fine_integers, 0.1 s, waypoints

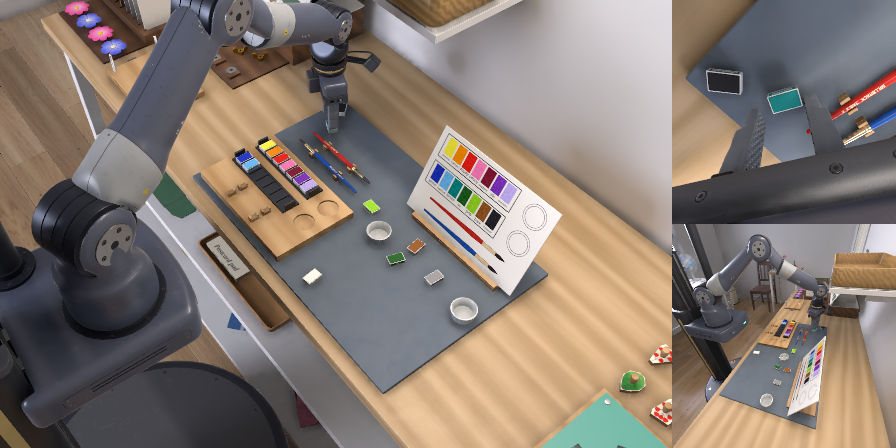R 623 191 46, 0 1 -100, -38 -92 0, 38. Base. Camera -35 -754 1056, 37 53 -76, 81 -59 -1
62284,19134,4577,-30754,6122,65,3785,0,0,0

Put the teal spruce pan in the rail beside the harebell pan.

62453,19105,4385,-30742,6038,-4,3885,-1,5,3
